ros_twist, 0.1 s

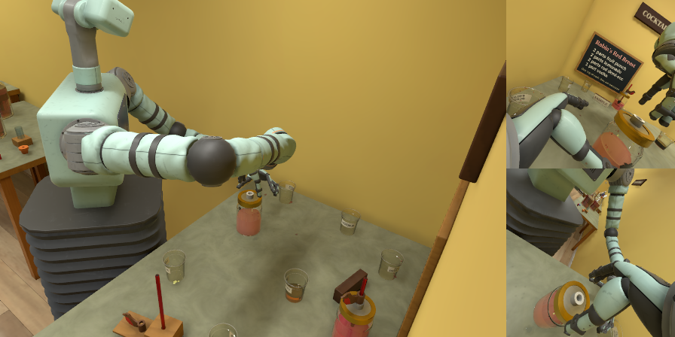R 429 -116 168, 3 1 -100, -40 92 0, 78, tips 13 -5 104, 20 86 105, 5 86 105. L 468 -34 97, -37 -90 -23, -92 39 0, 81, tips 13 20 98, 18 -96 101, 4 -100 99. Camera 240 -990 759, 19 84 -51, 98 -19 5

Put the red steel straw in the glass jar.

right_twist: {linear: {x: -0.105, y: -0.211, z: 0.098}, angular: {x: 0.22, y: -0.59, z: 0.68}}
right_gripper: {position: 0.055}
right_thumb: {thumb_x: 0.001, thumb_y: 0.027, thumb_z: -0.002}
right_index: {index_x: -0.001, index_y: -0.020, index_z: -0.001}
right_middle: {middle_x: 0.000, middle_y: -0.031, middle_z: 0.000}
left_twist: {linear: {x: 0.000, y: 0.000, z: 0.000}, angular: {x: 0.00, y: 0.00, z: 0.00}}
left_gripper: {position: 0.081}
left_thumb: {thumb_x: 0.000, thumb_y: 0.000, thumb_z: 0.000}
left_index: {index_x: 0.000, index_y: 0.000, index_z: 0.000}
left_middle: {middle_x: 0.000, middle_y: 0.000, middle_z: 0.000}
